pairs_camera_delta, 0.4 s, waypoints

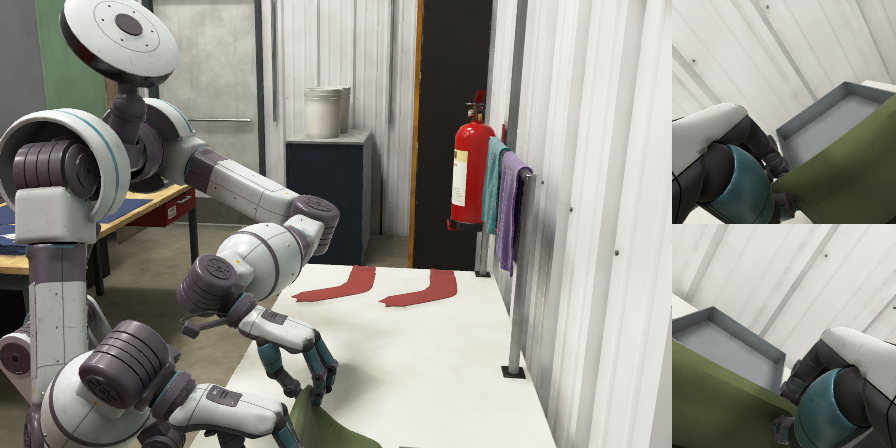R -79 342 787, 32 93 19, 94 -28 -20, 3, tips 22 51 151, 29 74 154, 6 73 154. L -49 289 1015, 30 93 19, -93 25 27, 4, tips 23 -50 151, 30 -74 154, 6 -74 153. Base. Camera 1502, 0 -97 -26

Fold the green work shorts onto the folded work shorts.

R: position x=-35 y=+23 z=+11 rotation rx=-0.1 ry=-0.2 rz=-0.2 grip=-3 thumb thumb_x=+4 thumb_y=+26 thumb_z=-12 index index_x=+0 index_y=-22 index_z=-9 middle middle_x=+0 middle_y=-10 middle_z=-5 | L: position x=-35 y=+23 z=+11 rotation rx=+0.2 ry=-0.6 rz=+0.5 grip=-4 thumb thumb_x=+2 thumb_y=-23 thumb_z=-11 index index_x=+0 index_y=+20 index_z=-8 middle middle_x=+1 middle_y=+7 middle_z=-4 | base forward=+0 left=+1 turn_left=+0.0
